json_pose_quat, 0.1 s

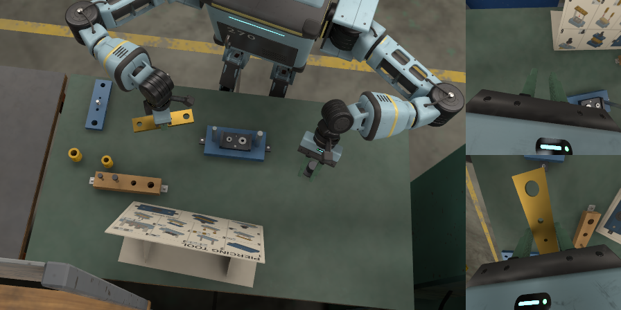R 436 -181 1025, 0 0 -100, 85 53 0, 44. L 460 280 1065, 57 -5 -82, -9 -100 0, 25. Base. Camera 946 157 2349, -34 -7 -94, -35 94 5
{"right": {"position": [0.436, -0.181, 1.025], "rotation": [0.001, 0.484, 0.875, 0.000], "gripper": 0.044}, "left": {"position": [0.460, 0.280, 1.065], "rotation": [0.015, 0.953, -0.044, 0.299], "gripper": 0.025}, "base": [0.000, 0.000, 0.000]}

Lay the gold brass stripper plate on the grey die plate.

{"right": {"position": [0.411, -0.128, 1.035], "rotation": [0.001, 0.514, 0.858, 0.000], "gripper": 0.034}, "left": {"position": [0.460, 0.281, 1.066], "rotation": [0.015, 0.953, -0.044, 0.300]}}
